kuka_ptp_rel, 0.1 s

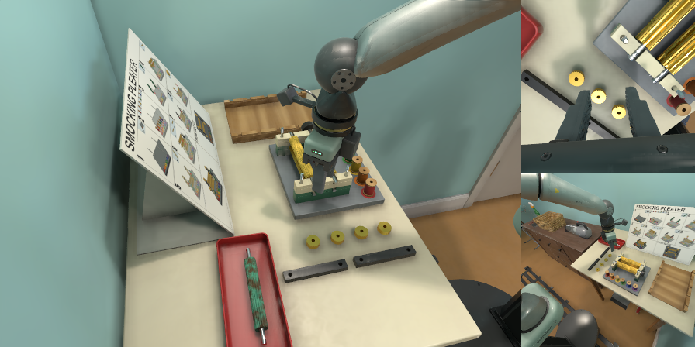R joints 14 28 -4 96 3 56 24, 550 -156 131, 0 0 -100, -68 -73 0, 35. Torso joints 458. Camera 761 275 612, -15 -69 -71, -98 22 -1

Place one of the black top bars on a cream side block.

PTP_REL {A1 -0.98, A2 1.50, A3 2.14, A4 -0.30, A5 -1.38, A6 -1.22, A7 -4.95}
